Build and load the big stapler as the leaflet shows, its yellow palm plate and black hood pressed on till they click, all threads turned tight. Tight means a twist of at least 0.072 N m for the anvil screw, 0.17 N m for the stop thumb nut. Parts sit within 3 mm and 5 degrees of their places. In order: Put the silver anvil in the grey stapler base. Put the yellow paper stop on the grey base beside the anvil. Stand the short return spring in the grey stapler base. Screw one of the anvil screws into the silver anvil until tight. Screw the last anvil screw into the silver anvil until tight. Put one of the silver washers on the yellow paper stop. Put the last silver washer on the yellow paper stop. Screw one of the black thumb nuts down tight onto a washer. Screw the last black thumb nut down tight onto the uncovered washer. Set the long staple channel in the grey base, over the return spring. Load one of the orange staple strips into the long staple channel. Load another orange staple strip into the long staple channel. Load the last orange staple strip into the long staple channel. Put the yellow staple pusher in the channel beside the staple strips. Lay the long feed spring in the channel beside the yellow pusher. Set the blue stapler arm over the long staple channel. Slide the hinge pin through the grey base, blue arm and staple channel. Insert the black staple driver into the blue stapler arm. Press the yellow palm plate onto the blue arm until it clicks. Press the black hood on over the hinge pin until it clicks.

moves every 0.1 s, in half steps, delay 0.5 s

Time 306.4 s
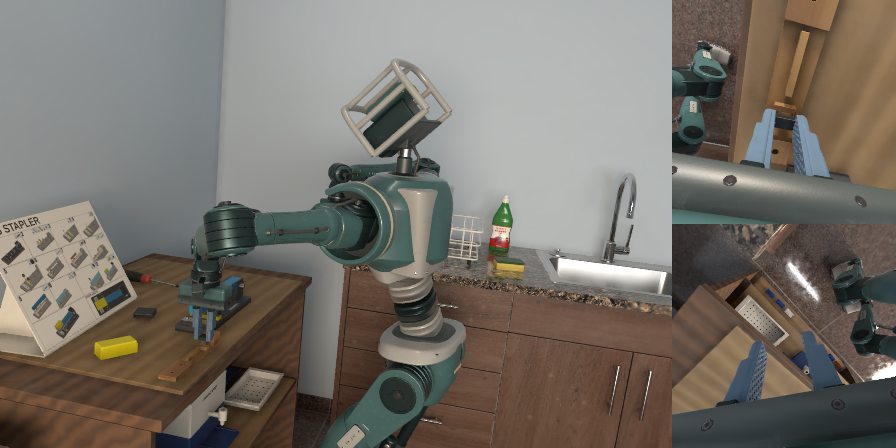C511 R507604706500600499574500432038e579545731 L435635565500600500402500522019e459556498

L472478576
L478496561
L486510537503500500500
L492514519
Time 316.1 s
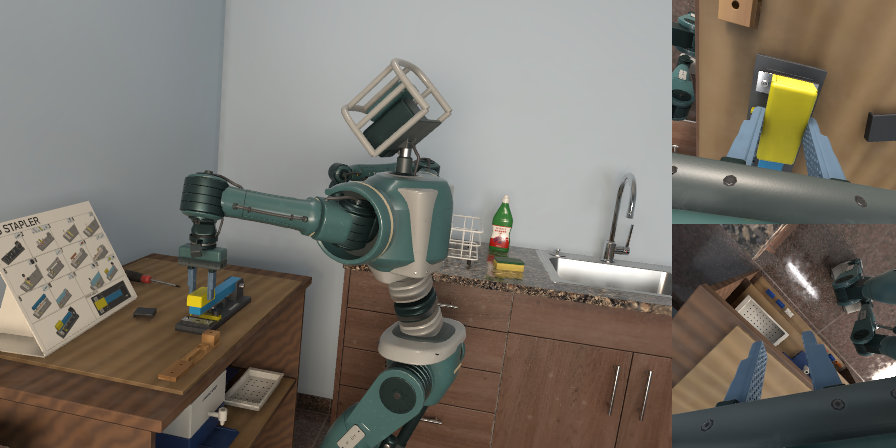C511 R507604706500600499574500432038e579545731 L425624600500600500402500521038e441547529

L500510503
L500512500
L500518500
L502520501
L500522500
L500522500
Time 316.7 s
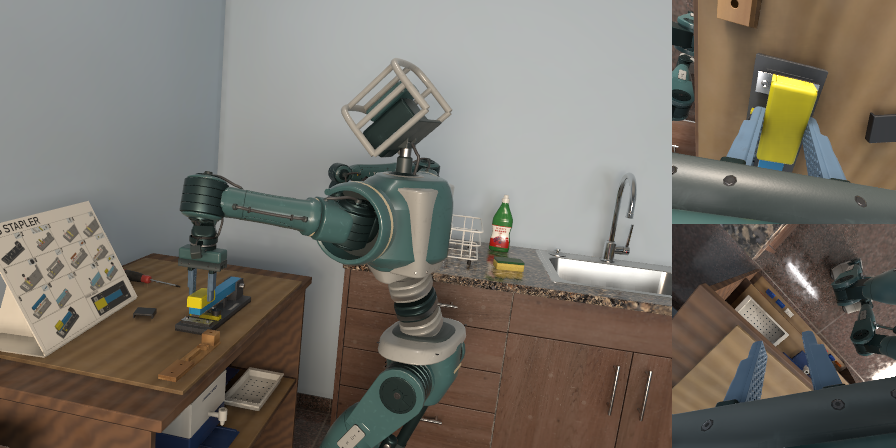C511 R507604706500600499574500432038e579545731 L425625600500600500402500521038e440548530

hold
hold
hold
L502516501
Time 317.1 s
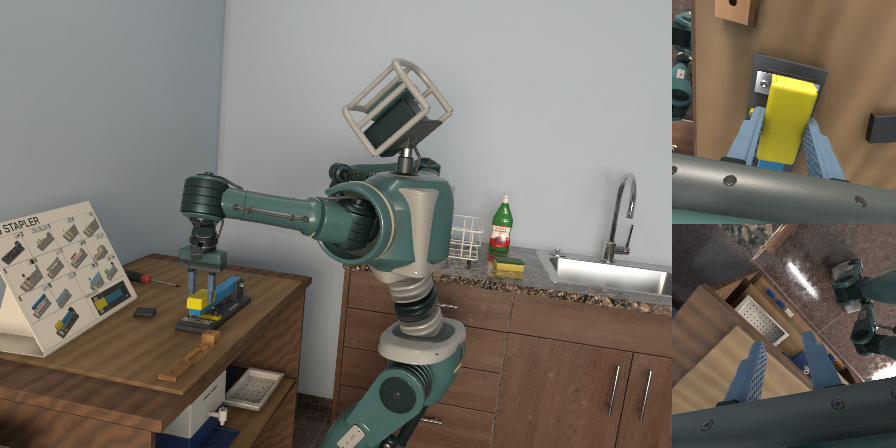C511 R508604706499600499574500432038e579545731 L425625600499600501402499521038e440548530

L502510501
L500504500
L500496500500500500500
L500490500
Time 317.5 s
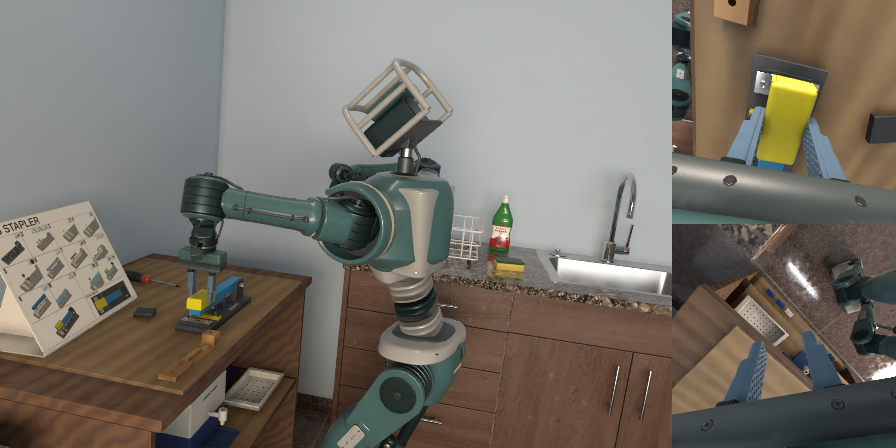C511 R508604706499600499574500432038e579545731 L425626600499600501402499521038e440548530

L500488500
L499490502
hold
hold
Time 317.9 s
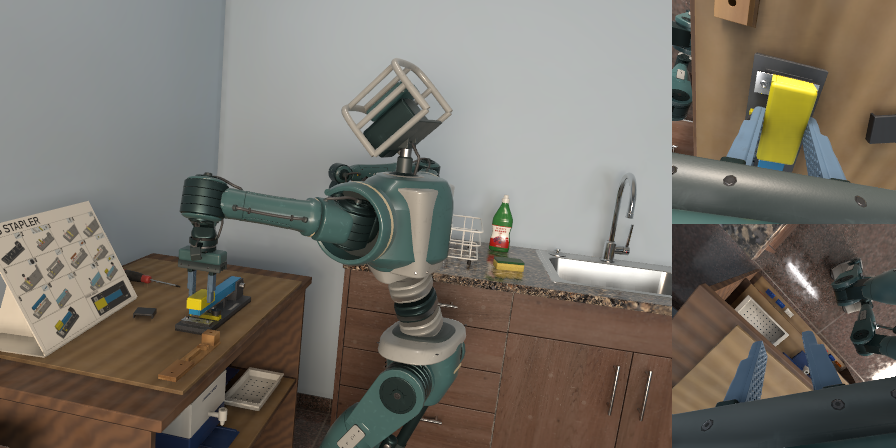C511 R507604706500600499574500432038e579545731 L425625600499600501402499521038e440548530

hold
L500500500
L502502501
L503504500
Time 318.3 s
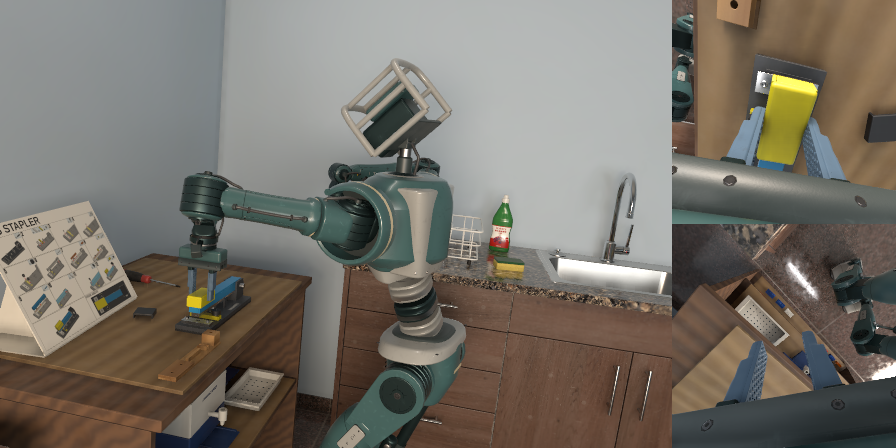C511 R507604706500600499574500432038e579545731 L425624600499600499402499521038e440548530

L502506501503500500510
L500504500502500501508
L501502498500500500500
L501500498
hold
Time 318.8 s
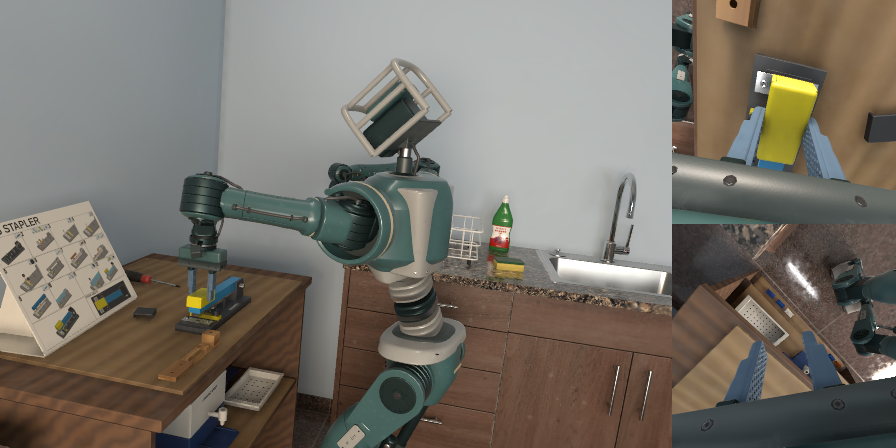C511 R507604706500600499574500432038e579545731 L425625600499600500402499521038e440548530

hold
L500488500
L494476501500500500504
L477464508500494500500
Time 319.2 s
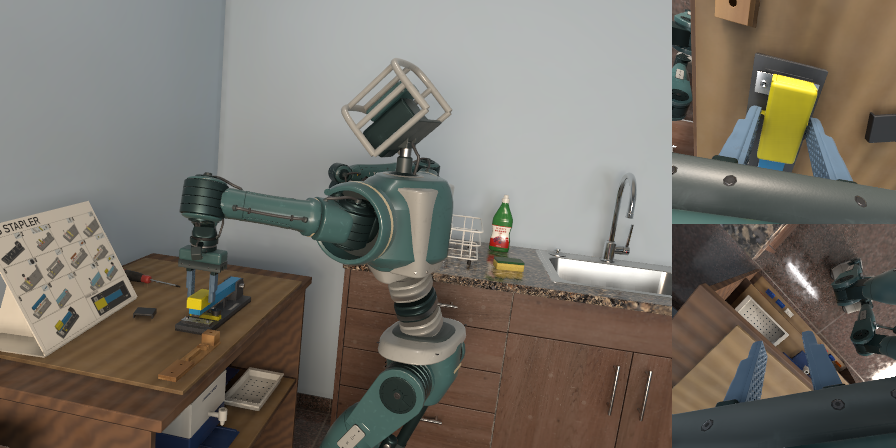C511 R507604706500600499574500432038e579545731 L425625600499600501402499521046e440548529

L455460514500490500505
L428476524500484500500e491488536
L407504529498478499504e485500558
L401534532500478500500
L402558530500478500500
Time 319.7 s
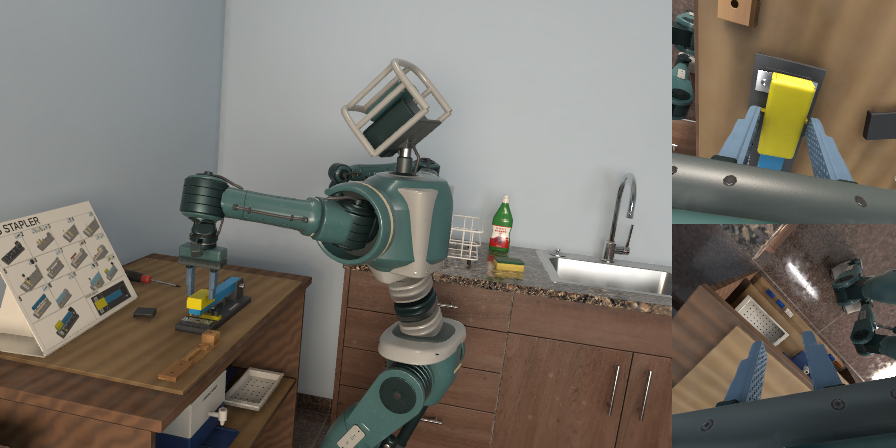C511 R507604706500600499574500432038e579545731 L424622600499600501402499521050e441547529

L408568528500478500500
L422566525500482500503
L448550517500488503500
L471534509500494503500
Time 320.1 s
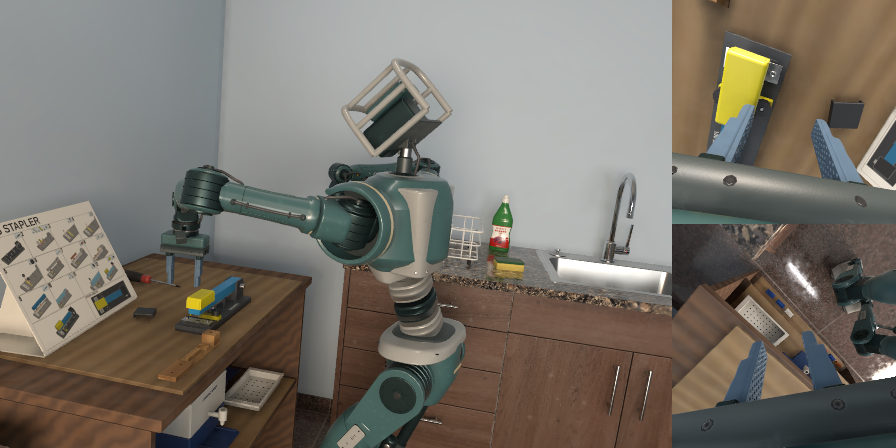C511 R507604706500600499574500432038e579545731 L410618604499600500400499509059e439546537

L486518502
hold
hold
L500500500
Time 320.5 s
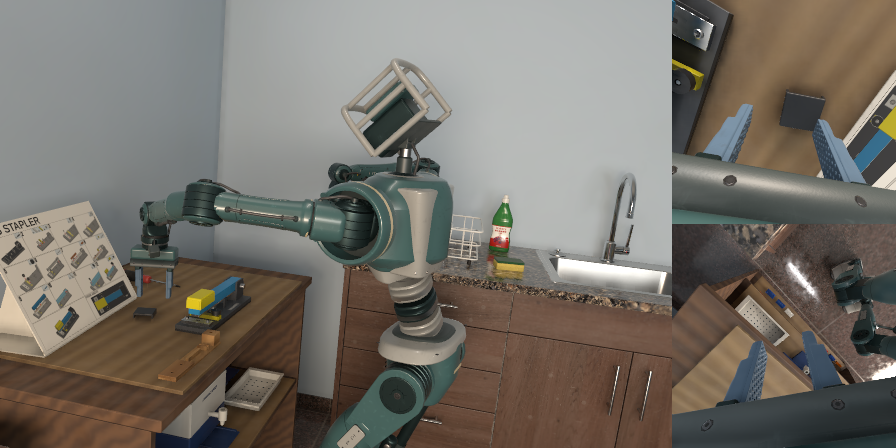C511 R507604706500600500574500432038e579545731 L390631610501600500400501494062e436556554

hold
L500508500
L498516499
L498526499
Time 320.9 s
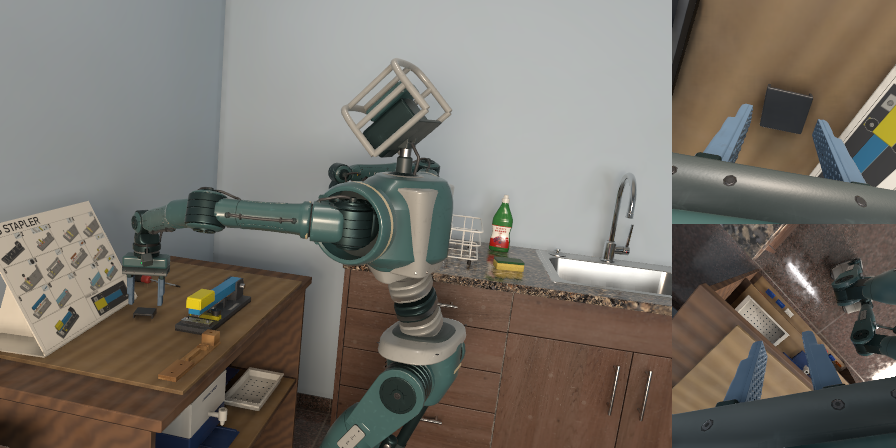C511 R507604706500600499574500432038e579545731 L386635611500600500400500491062e436560558

L498530499
L500526500
L500516500
L500508500
hold
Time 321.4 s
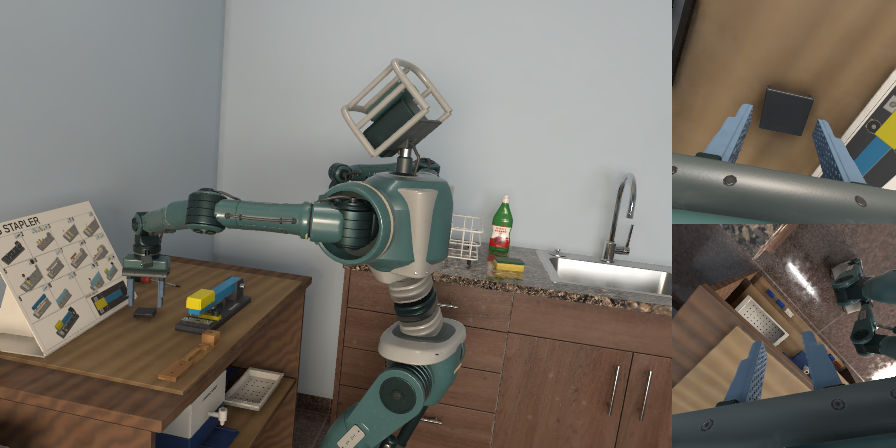C511 R507604706500600499574500432038e579545731 L386637611499600500400499491062e436561559

hold
L500500500500500500460
L500500500500500500460
L500500500500500500460
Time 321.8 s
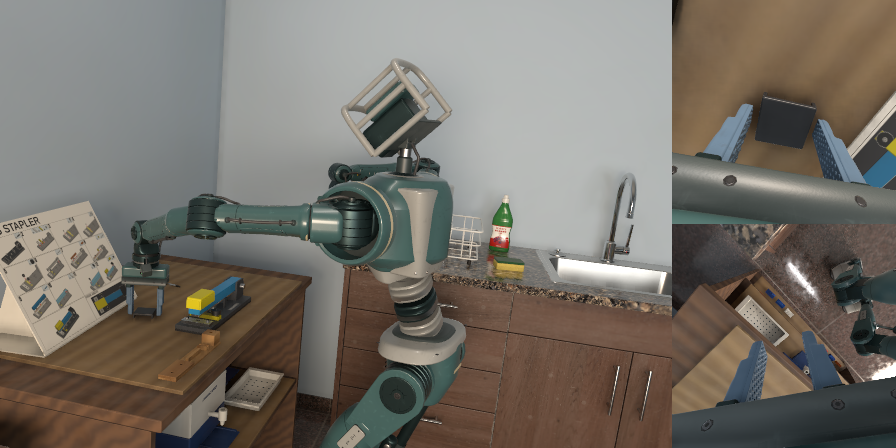C511 R507604706500600499574500432038e579545731 L386642611499600500400499491062e436564560

L500500500500500500460
L500500500500500500490
L500500500500500500490
L500500500500500500490
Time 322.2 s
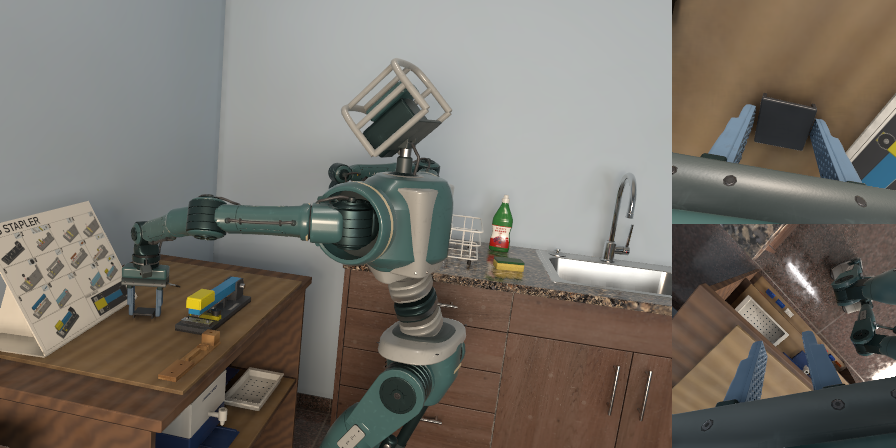C511 R507604706500600499574500432038e579545731 L386642611499600500400499491053e436564560

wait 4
L503490502
L511480508500502500500
L528466523500506500500
L547458537500508500500
L565452550500510500500
L578454559498514499500e503458512
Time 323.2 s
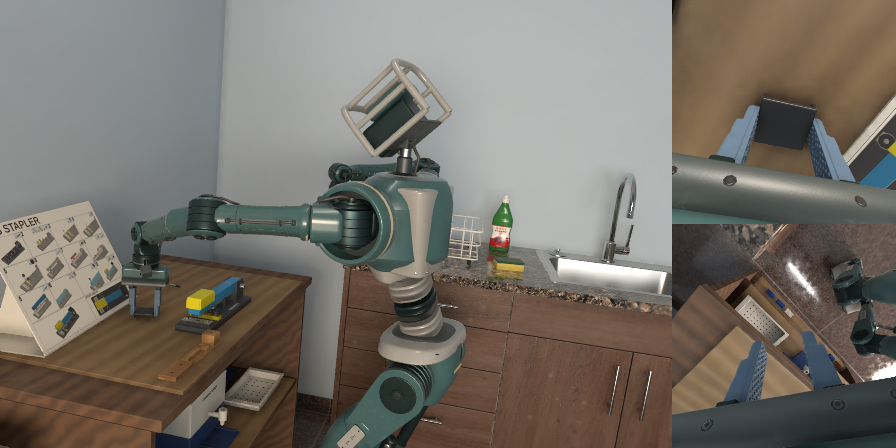C511 R507604706500600499574500432038e579545731 L386642611499600500400499491049e436564560

L582454564498514499500
L582456564500514500500
L582458561501514498500
L583460563501514498500
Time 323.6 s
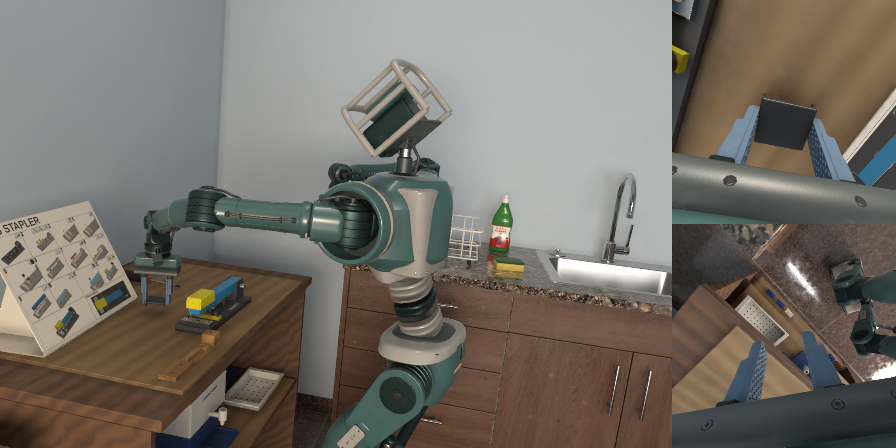C511 R507604706500600499574500432038e579545731 L394634617499600500400499496049e436559558

L584468565500516500500
L584482565498516499500
L572498557498512499500
L557514544500510500500
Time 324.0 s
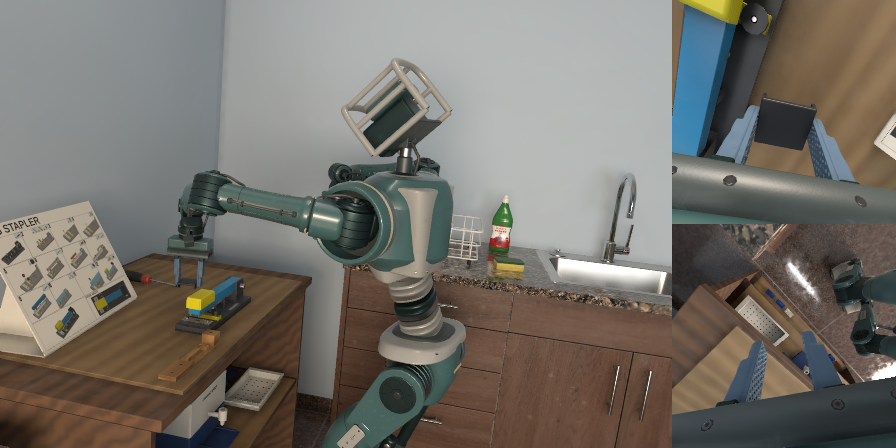C511 R507604706500600499574500432038e579545731 L411625631499600500400499507049e437551562

L536518529
L518516516
L506510505
L502504501500502500500
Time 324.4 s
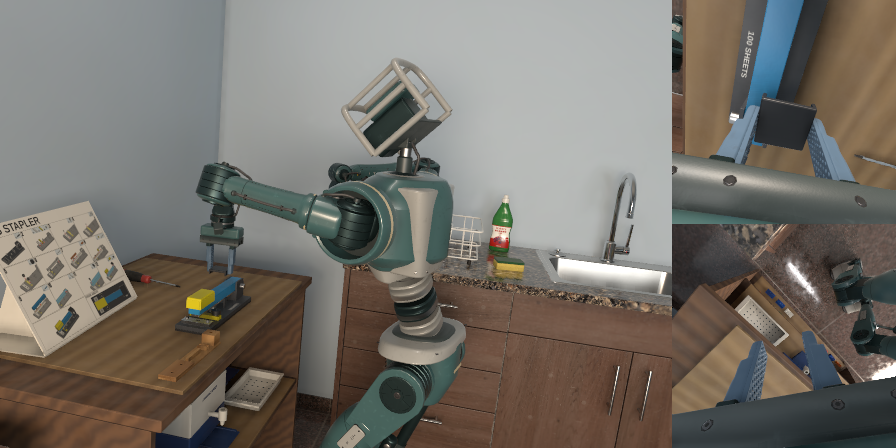C511 R507604706500600499574500432038e579545731 L429619646499600500402499518049e439547572

hold
hold
L499506502
L497512500
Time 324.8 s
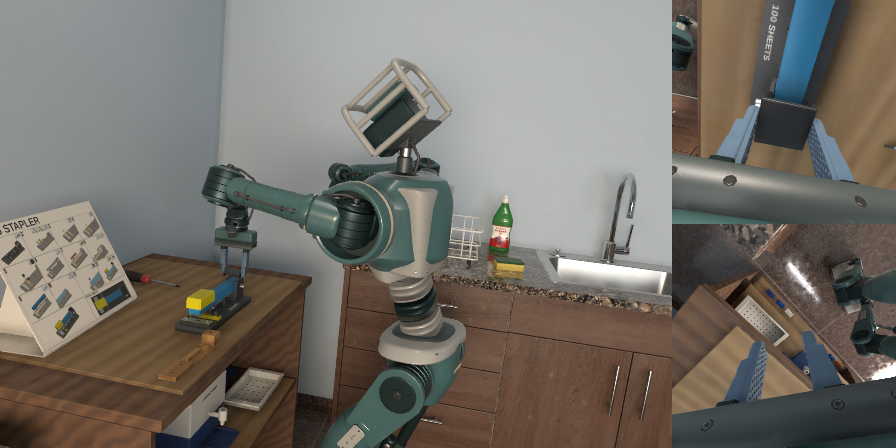C511 R507604706500600499574500432038e579545731 L436622651499600500402499521049e440548579

L497514500
L497512500
hold
L500502500
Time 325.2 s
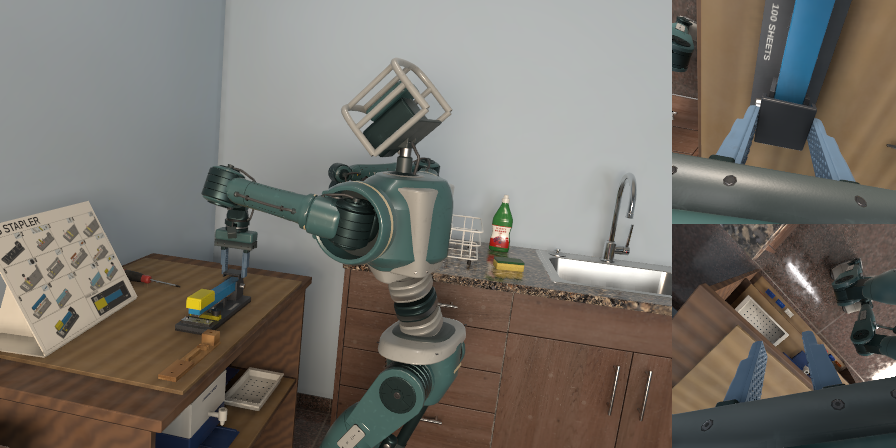C511 R507604706500600499574500432038e579545731 L436623651499600500402499522049e440548579

hold
hold
L500502500
L500506500
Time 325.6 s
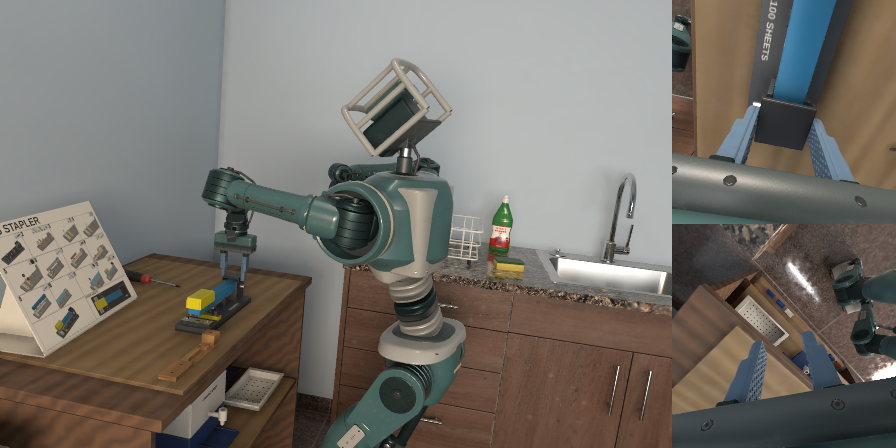C511 R507604706500600499574500432038e579545731 L436625651499600500402499522049e440550579

L500510500
L499514502
L500518500
L500524500
L500528500
L499530502
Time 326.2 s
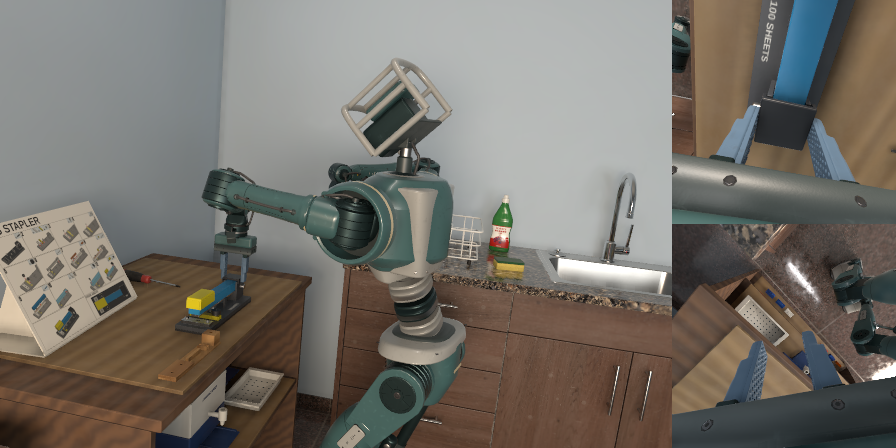C511 R507604706500600499574500432038e579545731 L436626651499600500402499522049e440550579

hold
hold
L499526502
L499520502
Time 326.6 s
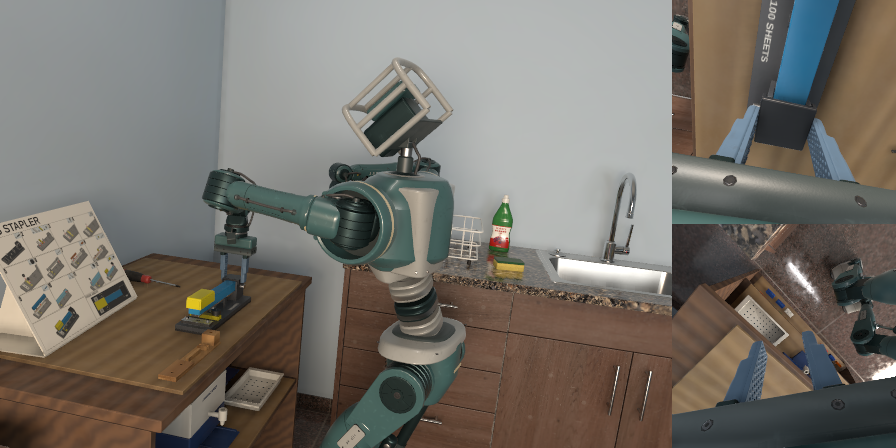C511 R508604706499600500574500432038e579545731 L436626651499600500402499522049e440551579

L499512502
L500506500500500500500
L500500500
L500496500
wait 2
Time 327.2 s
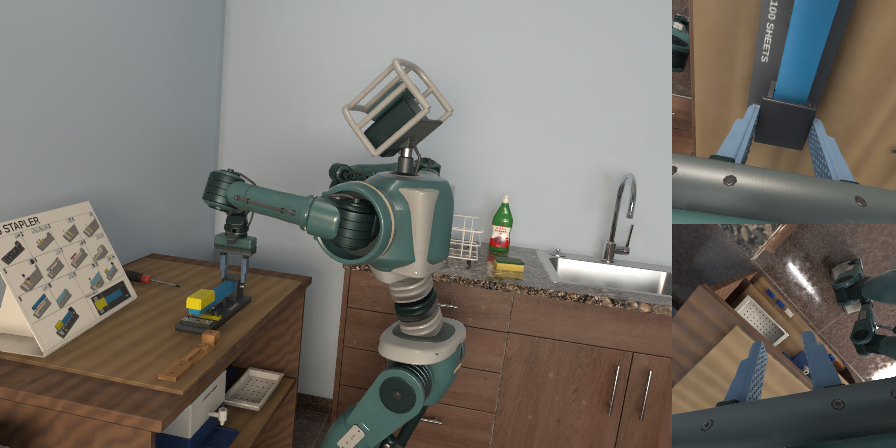C511 R508604706500600500574500432038e579545731 L436626651499600500402499522049e440551579

L500498500
L500500500500500500510
L500500500500500500508e502492504
hold
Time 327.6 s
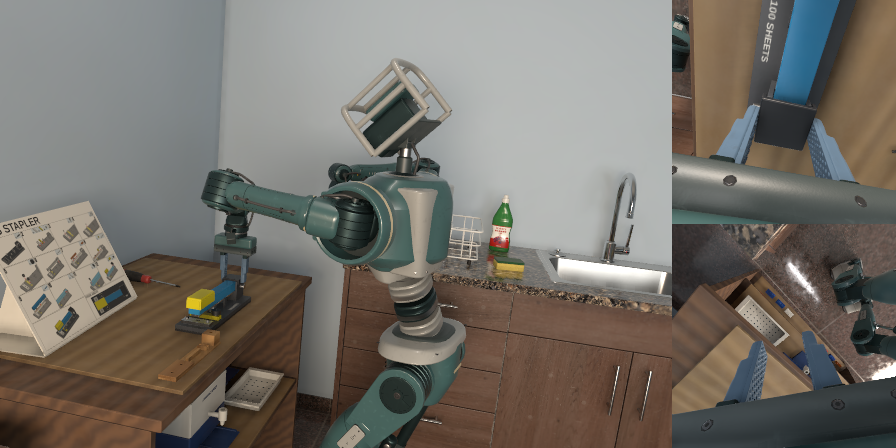C511 R507604706500600499574500432038e579545731 L436626651499600500402499522049e440551579

hold
hold
hold
L500490500
L500476500
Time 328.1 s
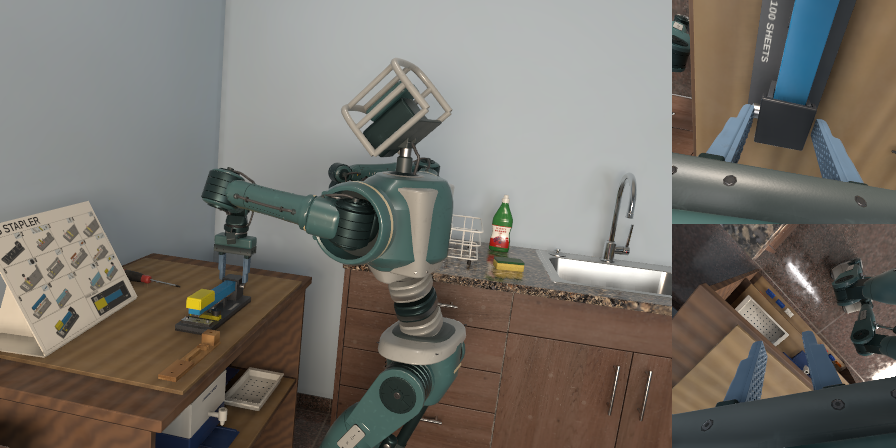C511 R507604706500600499574500432038e579545731 L436626651499600501402499522057e440550579

L500456500
L500442500
L500436500
L500440500
L500452500
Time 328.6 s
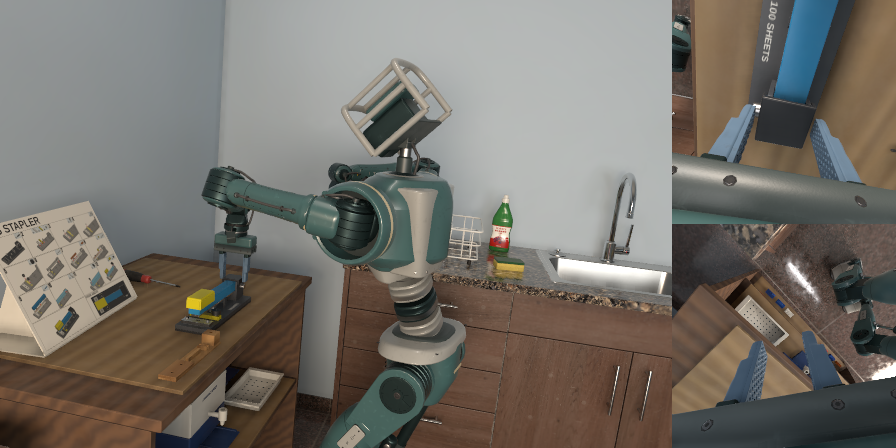C511 R507604706500600499574500432038e579545731 L436625651499600500402499522057e440549579

L500468500
L500486500
hold
hold
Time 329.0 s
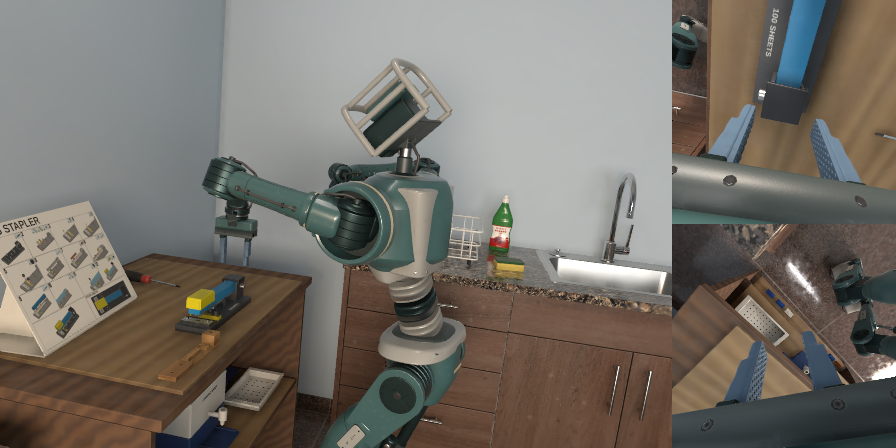C511 R507604706500600499574500432038e579545731 L436612651499600501402499522057e441544578

hold
hold
hold
hold
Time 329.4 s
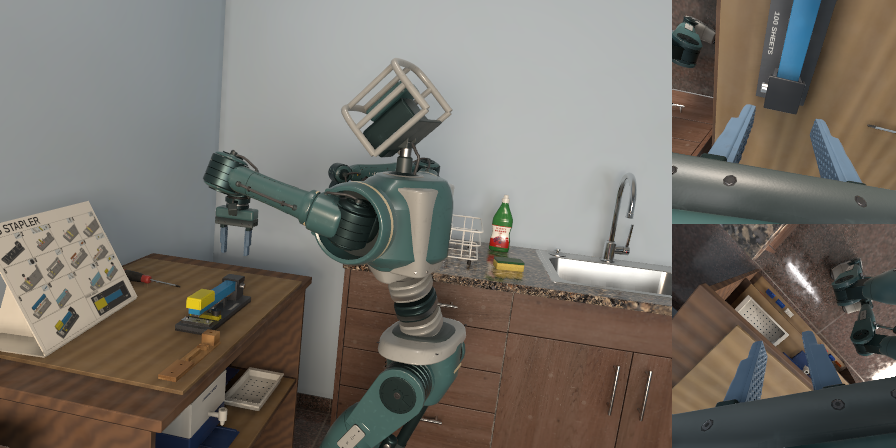C511 R507604706500600499574500432038e579545731 L436606651499600501402499522057e442540577

hold
hold
hold
hold
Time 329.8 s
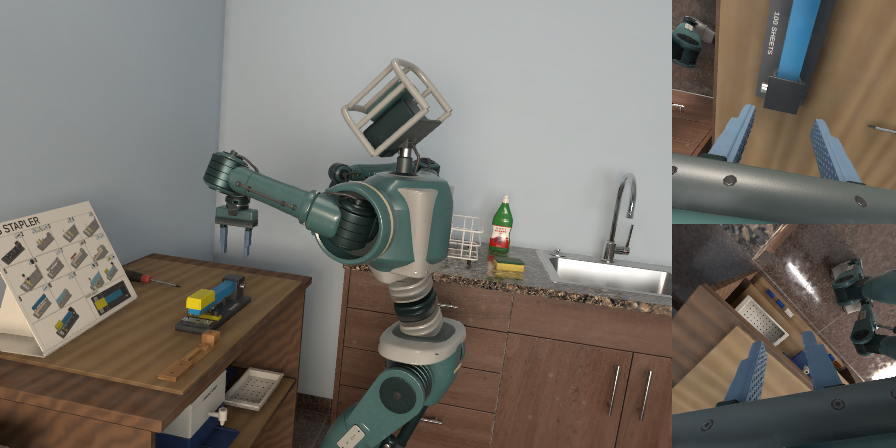C511 R507604706500600499574500432038e579545731 L436607651499600501402499522057e442540577

hold
hold
hold
hold
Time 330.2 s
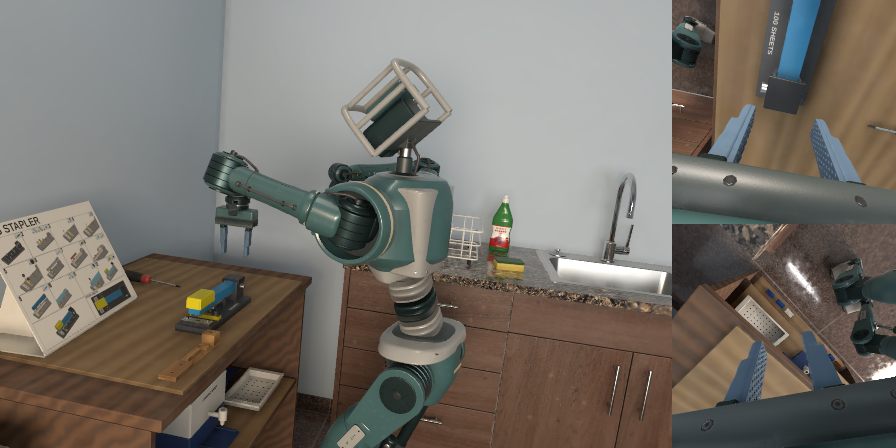C511 R507604706500600499574500432038e579545731 L436607651499600501402499522057e442540577

done
